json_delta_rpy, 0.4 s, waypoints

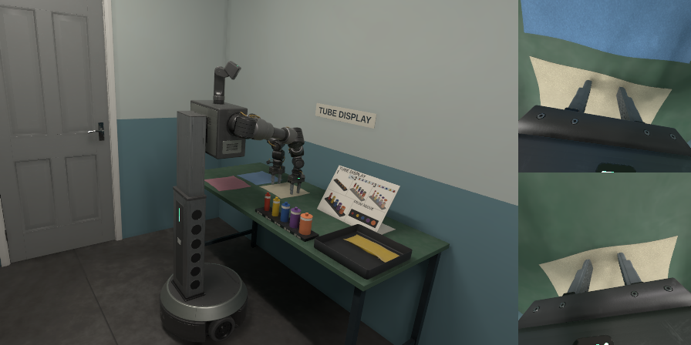R 599 -94 823, 0 0 -100, -100 -1 0, 46. L 598 116 822, 0 0 -100, 100 1 0, 46. Base. Camera -906 -1778 1636, 55 78 -30, 82 -56 7

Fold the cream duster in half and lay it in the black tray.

{"right": {"position": {"x": 0.6, "y": -0.1, "z": -13.3}}, "left": {"position": {"x": 0.4, "y": -0.6, "z": -13.1}}}
